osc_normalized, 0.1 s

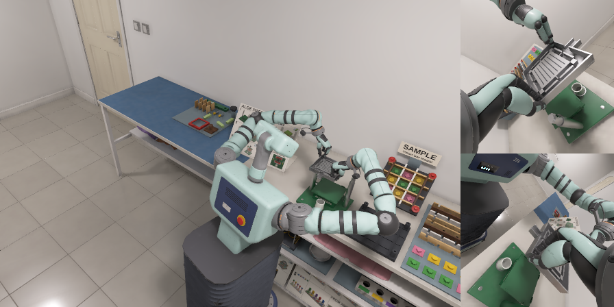R 434 -176 267, 9 2 -100, -17 99 0, 0, tips 13 35 104, 14 44 105, 5 38 53. L 521 -32 267, -2 1 -100, -17 98 1, 0, tips 13 -35 104, 14 -44 105, 5 -38 53. Base. Camera -670 -684 1240, 53 59 -61, 76 -65 3

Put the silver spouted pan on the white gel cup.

[0.003, -0.005, -0.002, 0.000, 0.000, 0.000, 0.99, 0.000, 0.000, 0.000, 0.000, 0.000, 0.000, 0.000, 0.000, 0.000, 0.002, -0.005, -0.001, 0.000, 0.000, 0.000, 1.00, 0.000, 0.000, 0.000, 0.000, 0.000, 0.000, 0.000, 0.000, 0.000, 0.000, 0.000, 0.000]
